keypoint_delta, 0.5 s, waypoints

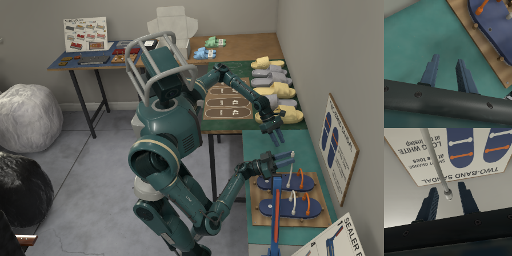R 325 887 947, 92 -40 -8, 11 5 99, 36. L 338 993 1168, 37 81 -46, -78 0 -63, 30. Base. Camera 1088, -5 60 80, 100 9 0

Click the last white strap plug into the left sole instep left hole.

R500500500503502535496498464 L500500500 B500500500
